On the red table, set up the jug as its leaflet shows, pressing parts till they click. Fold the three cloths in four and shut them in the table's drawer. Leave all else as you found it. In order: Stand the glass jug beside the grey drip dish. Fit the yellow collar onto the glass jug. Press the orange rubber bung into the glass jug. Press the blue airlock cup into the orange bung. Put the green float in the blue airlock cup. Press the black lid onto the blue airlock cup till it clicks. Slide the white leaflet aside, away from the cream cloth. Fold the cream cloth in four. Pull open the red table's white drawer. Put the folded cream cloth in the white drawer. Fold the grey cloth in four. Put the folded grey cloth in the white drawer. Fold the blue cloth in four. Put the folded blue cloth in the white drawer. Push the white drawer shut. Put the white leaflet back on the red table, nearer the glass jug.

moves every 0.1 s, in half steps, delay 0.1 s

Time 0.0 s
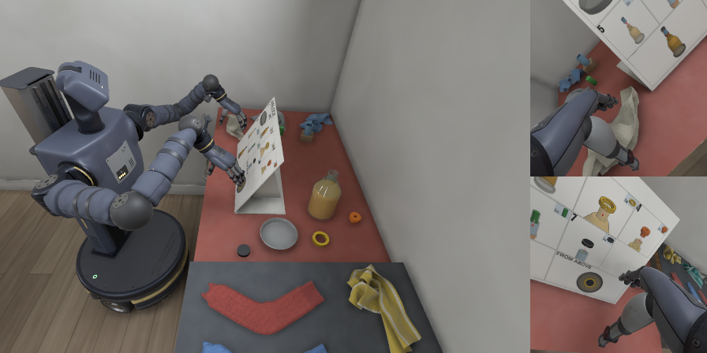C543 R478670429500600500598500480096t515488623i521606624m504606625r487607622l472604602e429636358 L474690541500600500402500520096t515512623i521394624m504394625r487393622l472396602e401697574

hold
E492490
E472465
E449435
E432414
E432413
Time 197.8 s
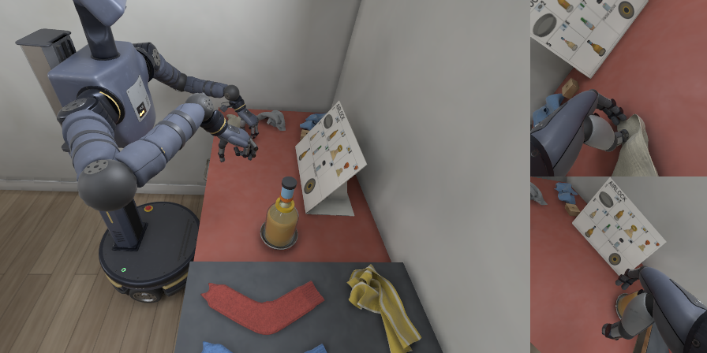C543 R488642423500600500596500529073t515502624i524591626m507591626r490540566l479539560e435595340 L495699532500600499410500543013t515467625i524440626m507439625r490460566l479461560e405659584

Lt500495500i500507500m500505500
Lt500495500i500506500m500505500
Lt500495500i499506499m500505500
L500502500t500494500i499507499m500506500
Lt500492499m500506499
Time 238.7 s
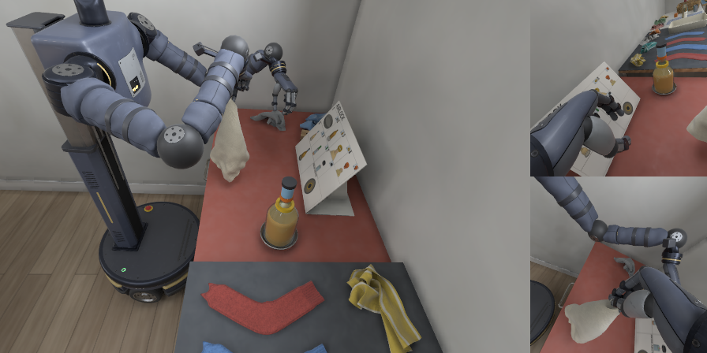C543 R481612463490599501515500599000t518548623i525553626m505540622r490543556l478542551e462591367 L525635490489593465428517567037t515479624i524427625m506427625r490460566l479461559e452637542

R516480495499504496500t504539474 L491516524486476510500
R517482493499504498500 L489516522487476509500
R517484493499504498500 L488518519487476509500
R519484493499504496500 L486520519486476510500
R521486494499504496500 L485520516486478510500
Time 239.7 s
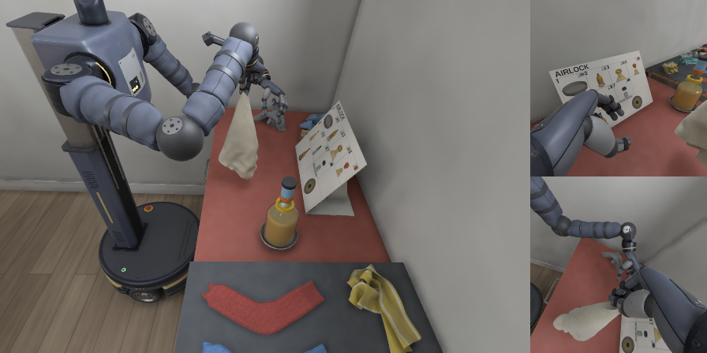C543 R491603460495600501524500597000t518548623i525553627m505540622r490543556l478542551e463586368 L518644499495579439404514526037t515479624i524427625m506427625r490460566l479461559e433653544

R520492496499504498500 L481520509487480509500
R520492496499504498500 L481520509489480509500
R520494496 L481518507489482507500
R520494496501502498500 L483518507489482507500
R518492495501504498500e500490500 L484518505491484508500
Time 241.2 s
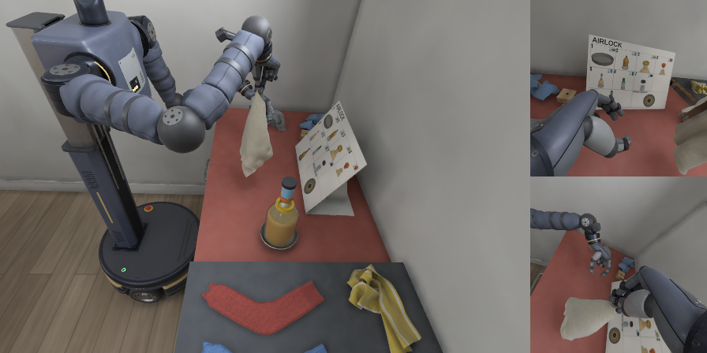C543 R503599457500600500530500595000t516551622i525552626m505538620r490543556l478542551e464582369 L509654503510564424401500487037t515479624i524427625m506427625r490460566l479461559e410664539

hold
hold
hold
hold
hold
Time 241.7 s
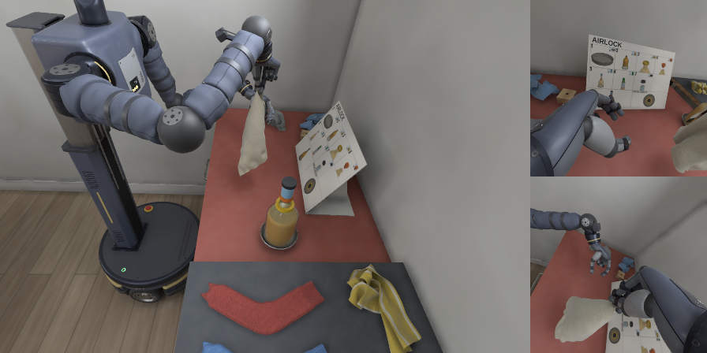C543 R503599457500600500530500595000t516551622i525552626m505538620r490543556l478542551e464582369 L509654503510565424401500487037t515479624i524427625m506427625r490460566l479461559e410664539

hold
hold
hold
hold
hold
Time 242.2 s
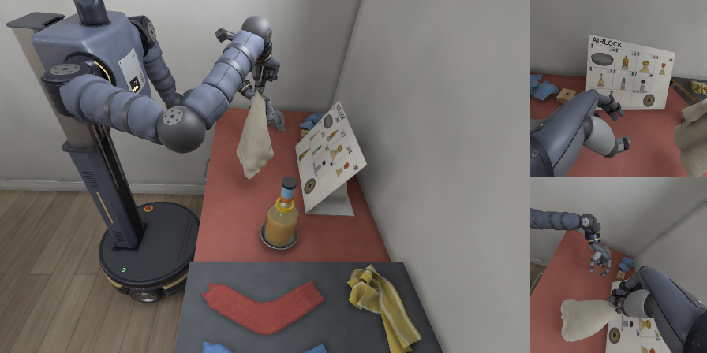C543 R503599457500600500530500595000t516551622i525552626m505538620r490543556l478542551e464582369 L509654503510565424401500487037t515479624i524427625m506427625r490460566l479461559e410664539

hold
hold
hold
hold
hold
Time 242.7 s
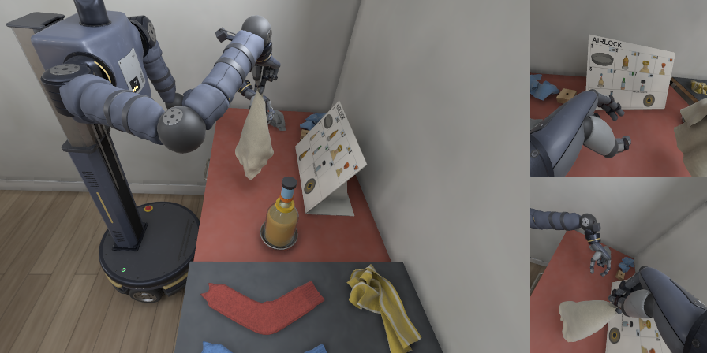C543 R503599457500600500530500595000t516551622i525552626m505538620r490543556l478542551e464582369 L509654503510565424401500487037t515479624i524427625m506427625r490460566l479461559e410664539

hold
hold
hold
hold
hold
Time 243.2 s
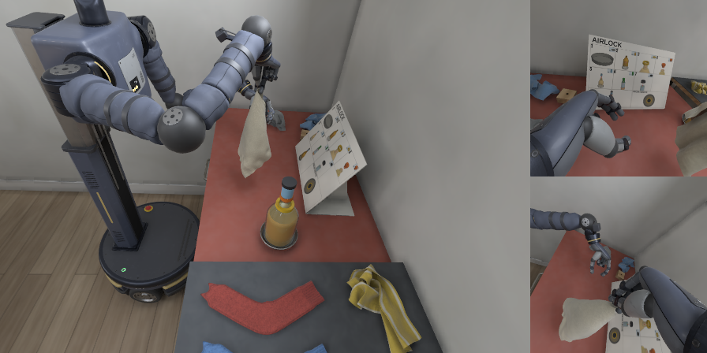C543 R503599457500600500530500595000t516551622i525552626m505538620r490543556l478542551e464582369 L509654503510565424401500487037t515479624i524427625m506427625r490460566l479461559e410664539

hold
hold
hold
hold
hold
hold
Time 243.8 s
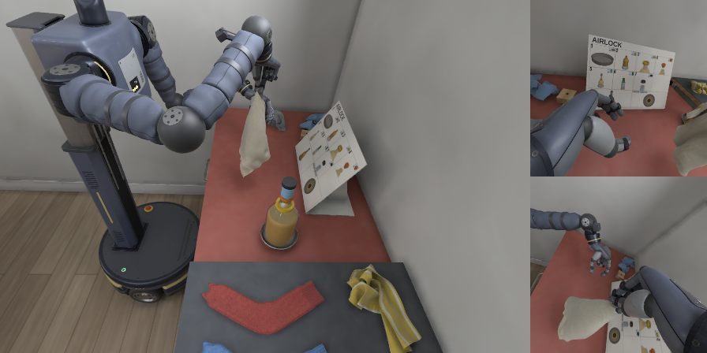C543 R503599457500600500530500595000t516551622i525552626m505538620r490543556l478542551e464582369 L509654503510565424401500487037t515479624i524427625m506427625r490460566l479461559e410664539

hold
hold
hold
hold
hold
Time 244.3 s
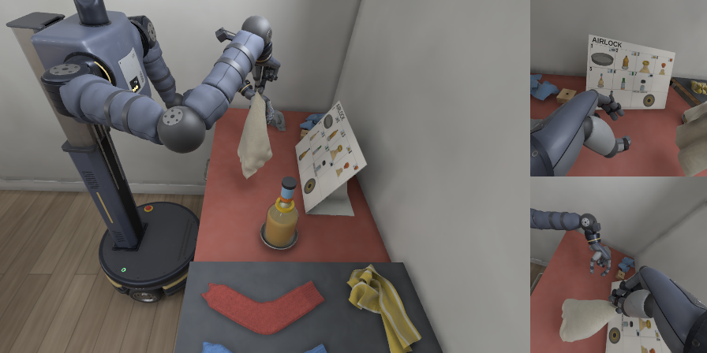C543 R503599457500600500530500595000t516551622i525552626m505538620r490543556l478542551e464582369 L509654503510565424401500487037t515479624i524427625m506427625r490460566l479461559e410664539

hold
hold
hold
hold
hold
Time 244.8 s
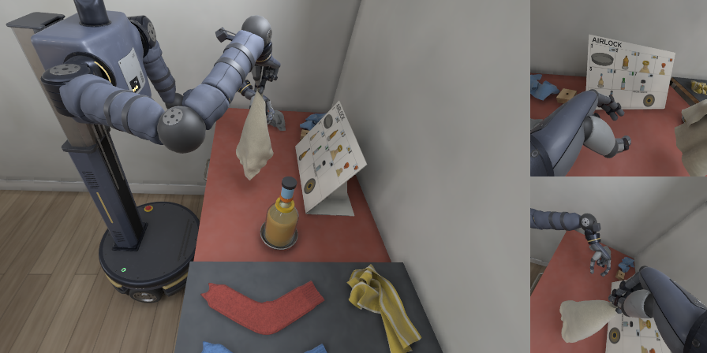C543 R503599457500600500530500595000t516551622i525552626m505538620r490543556l478542551e464582369 L509654503510565424401500487037t515479624i524427625m506427625r490460566l479461559e410664539

L493494489496492499500t500499500i500501500m500501500e484502504
L484488478490486497500t500496500m500502500e468506503
L480486475489484495500t501482496i499508498m500508497r500500498l500500499e462510488
L480486475489482495500t500498500i500501500m500501500r500500501l500500501e463510485
R500500500 L482486476489482497500t501486496i499507499m500508498r500500499l500500499e465506491
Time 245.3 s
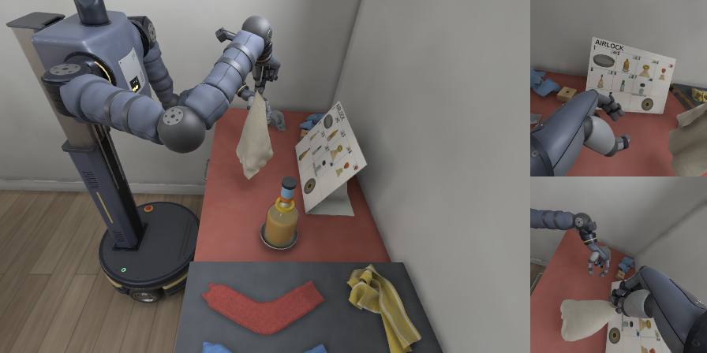C543 R503599457500600500530500595000t516551622i525552626m505538620r490543556l478542551e464582369 L506652499517560422402501479028t515473624i523430625m506431624r490460565l479461559e405665538

L482486476489484497500t500507502i501499502m500498502r500500501l500500501e466504496
L482486478489484495500t500496500i500501500m500502500r500500499l500500499e466504494
L480488475489482495500t499509502i501497500m500496501r500500501l500500501e466506490
L480486475489482497500i500499500e467504484
L483486474489484497500e470504481
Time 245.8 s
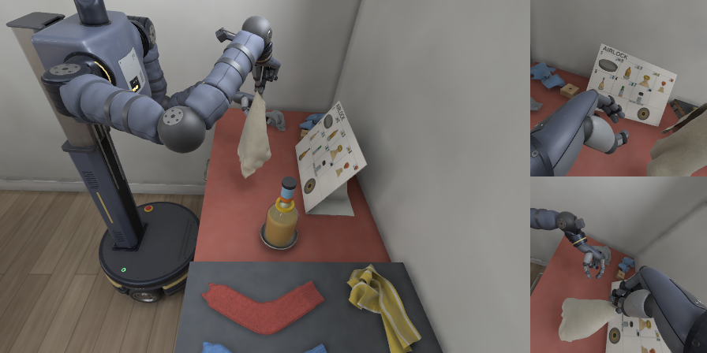C543 R503599457500600500530500595000t516551622i525552626m505538620r490543556l478542551e464582369 L502648493533551421407502463022t515469623i523432625m506433625r490460565l479461559e395667536

L483486474489484495500e469504478
L482486476489484495500e468504474
L482486476489482497500e470502468
L482488476489482497500e469502465
L481486473489484495500e469502463
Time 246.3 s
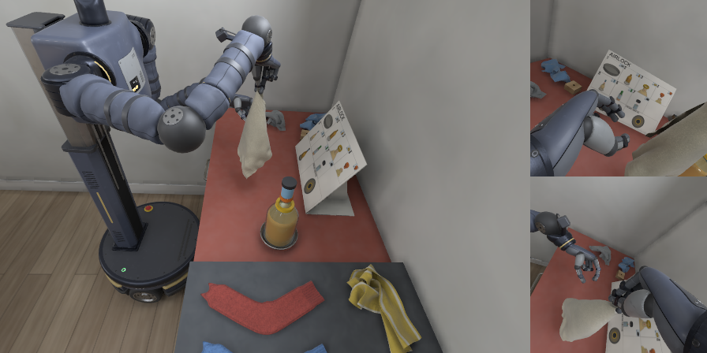C543 R503599457500600500530500595000t516551622i525552626m505538620r490543556l478542551e464582369 L498644486547541422414501448029t514475624i523431625m506431625r490460566l478461560e387667529

L482488476489484495500e471500464
L490492486e482498476
L497496495e495498490
hold
hold
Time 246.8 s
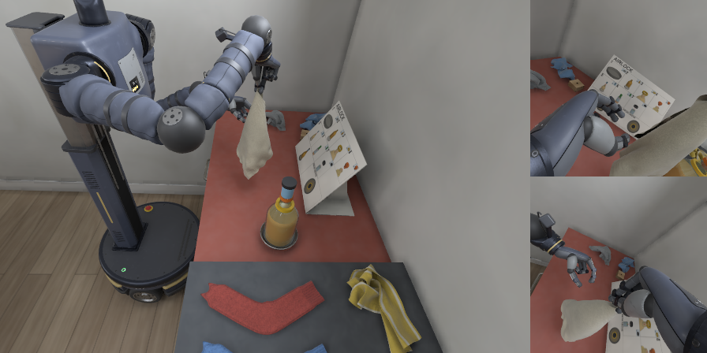C543 R503599457500600500530500595000t516551622i525552626m505538620r490543556l478542551e464582369 L495641482557534425420500440029t514475624i523431625m506431625r490460566l479461560e381667522

hold
hold
hold
hold
hold
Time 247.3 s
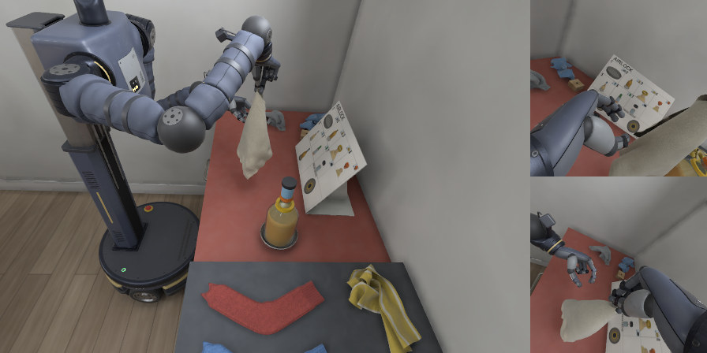C543 R503599457500600500530500595000t516551622i525552626m505538620r490543556l478542551e464582369 L495641482557534425420500440029t514475624i523431625m506431625r490460566l478461560e381667522

hold
hold
hold
hold
hold
L507504492496506499500t501499500i500501500m500501500e514500529
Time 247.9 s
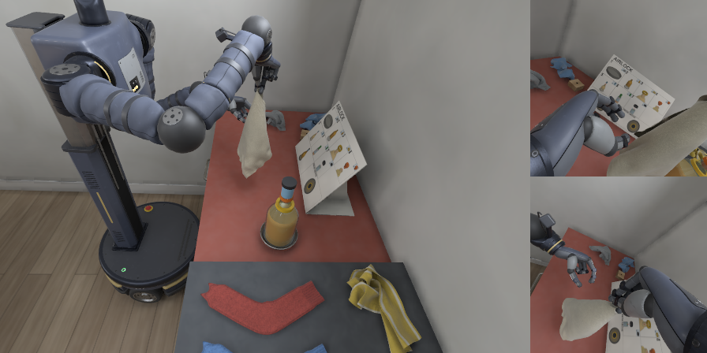C543 R503599457500600500530500595000t516551622i525552626m505538620r490543556l478542551e464582369 L495641482557534425420500440029t514475624i523431625m506431625r490460566l478461560e381667522

L515510484495512496500t501496500r500500499l500500499e530500559
L520512483493514496500t500499500r499500500l501500500e537496570
L520512483493516496500t500496500i500502500m500502500r500500499l500500499e536492565
L518510481493516496500t500501500i501500500m501500500r500500501l501500500e535492550
L518510481495514496500i500499500r501500500
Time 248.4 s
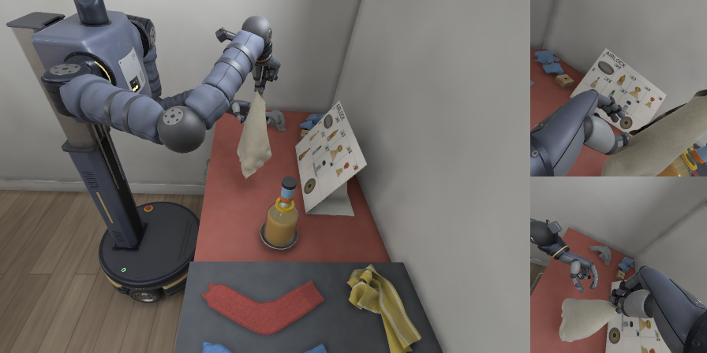C543 R503599457500600500530500595000t516551622i525552626m505538620r490543556l478542551e464582369 L498643478550529418414500448025t515473624i523433625m506432625r490460566l479461559e388667535

L514508481496508499500i500499500r500500501
L511506485
L508504481
L508504481
L508506481e511502491
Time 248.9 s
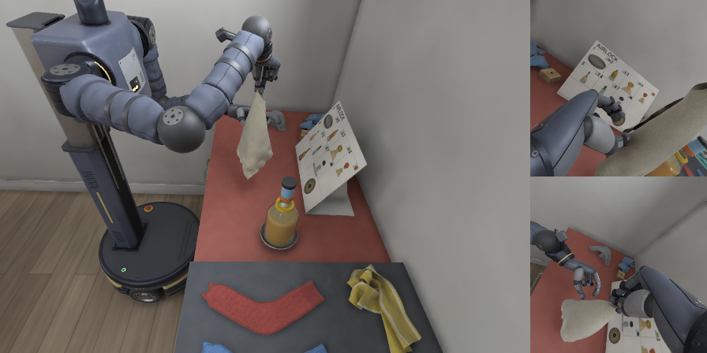C543 R503599457500600500530500595000t516551622i525552626m505538620r490543556l478542551e464582369 L502645472544526414411499454027t515474624i524432625m507432625r490460567l479461559e394666537

L509506484e515500498
L509506484r500500499e515500498
L509504484e514498496
L510504482e514498496
L507504483e513500498
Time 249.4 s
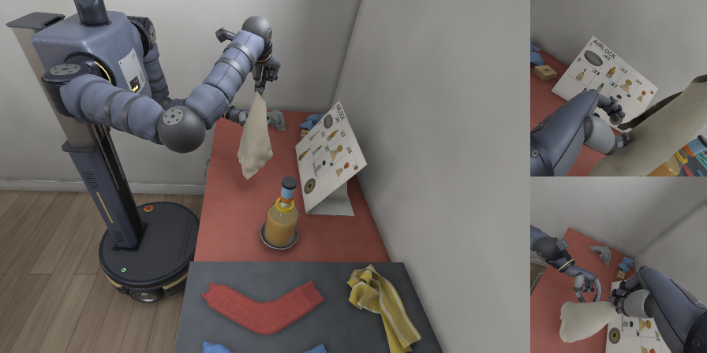C543 R503599457500600500530500595000t516551622i525552626m505538620r490543556l478542551e464582369 L504647468544526414411499454027t515474624i524432625m507432625r490460566l479461559e397667535

L505502489
hold
hold
hold
hold
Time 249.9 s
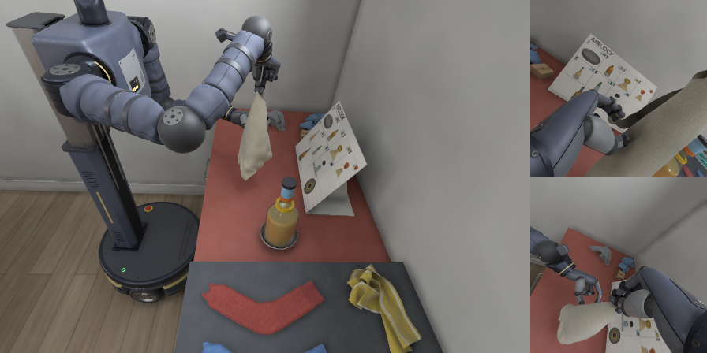C543 R503599457500600500530500595000t516551622i525552626m505538620r490543556l478542551e464582369 L506647465545526414411499454027t515474624i524432625m507432625r490460566l479461559e399667534

hold
hold
hold
hold
Lt500499500i500501500m499501500
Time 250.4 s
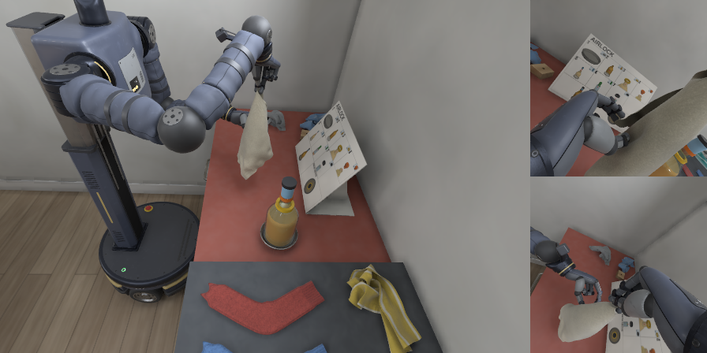C543 R503599457500600500530500595000t516551622i525552626m505538620r490543556l478542551e464582369 L506647465544526414411499454027t515474624i524432625m507432625r490460566l479461559e399667534

Lt500496500i500505500m499504500
hold
Lt500496500i500505500m500504500
Lt500497500i500505500m500504500
Lt500497500i500505500m500504500
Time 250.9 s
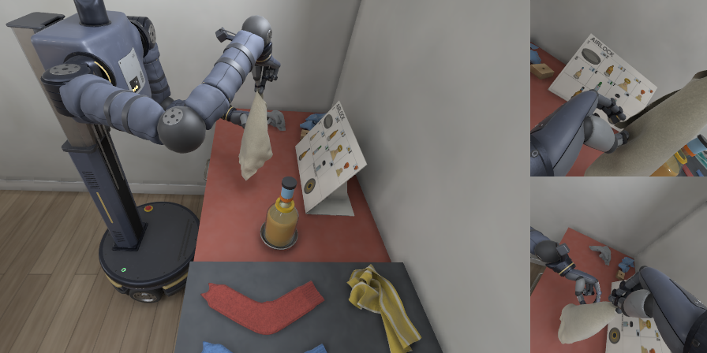C543 R503599457500600500530500595000t516551622i525552626m505538620r490543556l478542551e464582369 L506648465544526414411499454017t515469624i524438625m506436625r490460566l479461559e399667534

Lt500497500i500505500m500504500
Lt500497500i500505500m500504500
Lt500497500i500505500m500504500
Lt500497500i500506500m500504500
Lt500496500i500506499m500504500
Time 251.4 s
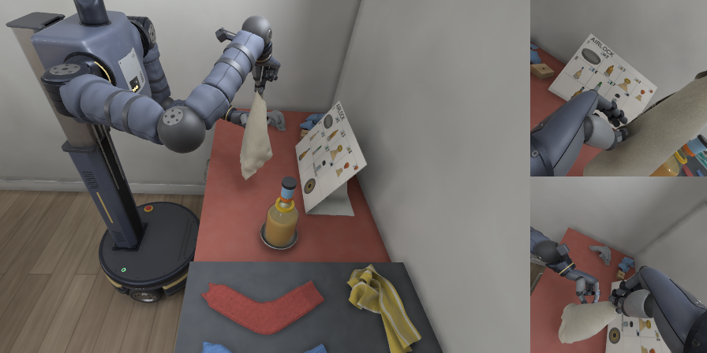C543 R503599457500600500530500595000t516551622i525552626m505538620r490543556l478542551e464582369 L506648465544526414411499454006t515465624i524446626m506443625r490460566l479461559e399667534

Li500506499m500504500
Lt499496500i500505499m500505500
Lt500496500m500505500
Lt500495500m500505500
Lt500494500m500505500
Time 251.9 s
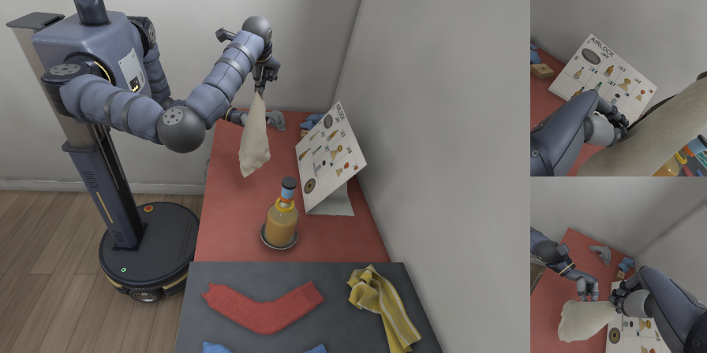C543 R503599457500600500530500595000t516551622i525552626m505538620r490543556l478542551e464582369 L506648465544526414411499454000t515462625i525451625m506449626r490460566l479461559e399667534

Lt500493499
Lt501492499
Lt501492497i498503499m500504497
Lt502486495i498506498m499507496r500499498l500500498
Lt502482493i497508497m499509495r500500497
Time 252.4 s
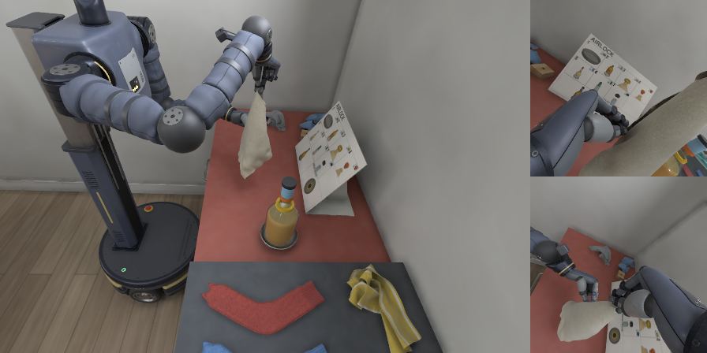C543 R503599457500600500530500595000t516551622i525552626m505538620r490543556l478542551e464582369 L506647465544526414411499454000t514460625i524452625m507451626r490460566l479461559e399667534

Lr500500497l500500497
Lr500500497
Lr500500497l501500498
Lr500500497l501499498
Lr500500497l500499498
